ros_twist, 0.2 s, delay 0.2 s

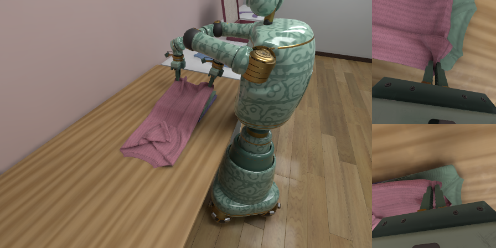R 540 -112 107, 0 1 -100, -4 -100 -1, 8. L 326 -107 108, 23 0 -97, -4 -100 -1, 7. Base. Camera 49 1079 725, 27 -75 -61, -94 -35 2

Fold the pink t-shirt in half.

right_twist: {linear: {x: 0.004, y: -0.010, z: -0.033}, angular: {x: -0.02, y: 0.02, z: 0.00}}
right_gripper: {position: 0.004}
left_twist: {linear: {x: 0.003, y: -0.013, z: -0.034}, angular: {x: 0.00, y: 0.00, z: 0.00}}
left_gripper: {position: 0.007}
cmd_vel: {linear: {x: 0.000, y: 0.000}, angular: {z: 0.00}}
